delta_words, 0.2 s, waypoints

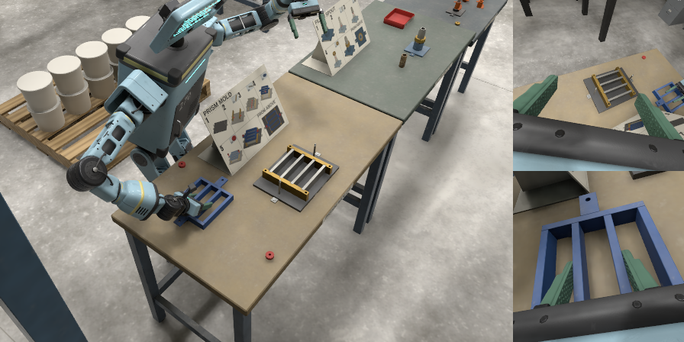R -198 1405 1173, 48 59 65, 81 0 -59, 64. L 218 947 1638, 27 57 -77, -94 0 -33, 110. Base. Camera 2278, 1 73 69, 100 -1 0

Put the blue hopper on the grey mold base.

R up 11 close 12
